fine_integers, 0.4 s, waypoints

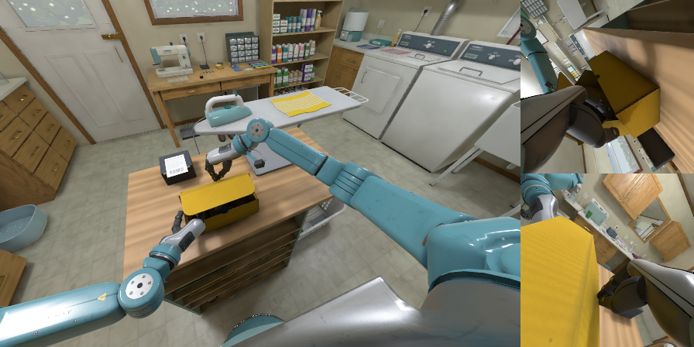R 554 -27 126, 7 25 -97, 25 93 26, 0, tips 14 44 123, 22 50 125, 4 49 125. L 468 86 101, 96 16 -24, -17 99 -1, 14, tips 16 -33 123, 21 -62 125, 4 -62 125. Base. Head -20 46. Camera 130 -28 556, 65 -24 -72, -34 -94 0
55446,-2653,12582,3952,30562,4062,0,1418,4356,12317,2171,5012,12537,417,4879,12451,46848,8611,10106,-1615,18062,1090,1446,1579,-3271,12349,2088,-6189,12486,411,-6246,12501,0,0,0,-3491,8032

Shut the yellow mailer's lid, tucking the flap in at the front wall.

55374,-2587,12407,3940,30572,4021,20,1502,4650,12218,2046,4582,12430,417,4780,12452,42577,9886,11200,1612,19869,-881,2391,1467,-2693,12400,2089,-6608,12499,413,-6609,12514,-5,4,2,-3489,8032
